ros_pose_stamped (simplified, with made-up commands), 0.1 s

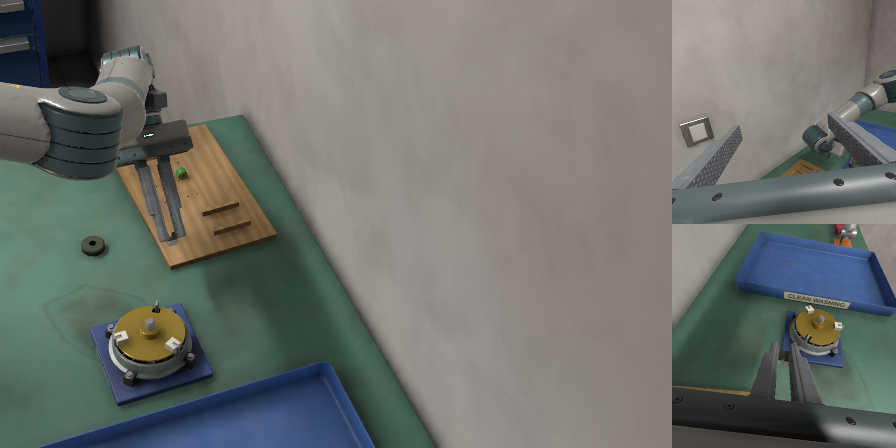R 572 -457 129, -16 -74 -65, -98 22 0, 15. L 559 -11 464, 55 -83 -7, -83 -55 6, 128. Camera 18 -1344 1222, 51 49 -71, 77 -63 12
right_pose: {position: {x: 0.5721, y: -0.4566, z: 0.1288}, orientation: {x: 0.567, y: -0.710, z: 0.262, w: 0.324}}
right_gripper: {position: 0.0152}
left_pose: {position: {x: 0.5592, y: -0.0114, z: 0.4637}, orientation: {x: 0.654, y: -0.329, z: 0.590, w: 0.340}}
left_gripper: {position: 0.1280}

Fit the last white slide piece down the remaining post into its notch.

right_pose: {position: {x: 0.5459, y: -0.4859, z: 0.1358}, orientation: {x: 0.494, y: -0.763, z: 0.228, w: 0.349}}
right_gripper: {position: 0.0092}
left_pose: {position: {x: 0.5593, y: -0.0114, z: 0.4634}, orientation: {x: 0.654, y: -0.329, z: 0.590, w: 0.340}}
